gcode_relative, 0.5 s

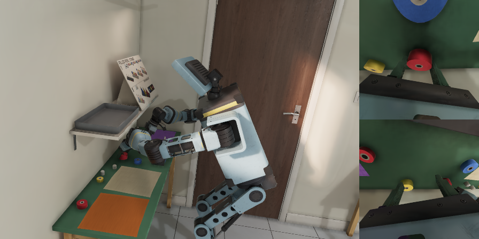R 552 -196 82, 41 17 -89, -38 92 0, 82. L 651 -48 23, 46 -27 -85, 50 87 -1, 57. Base. Camera 162 1384 804, 10 -94 -33, -99 -13 9

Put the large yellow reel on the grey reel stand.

T1 G91 G1 X69.5 Y-20.9 Z-18.6 A0.6 B-0.9 C-10.9 S81.7
T2 G91 G1 X0.0 Y0.0 Z0.0 A0.0 B0.0 C0.0 S52.2
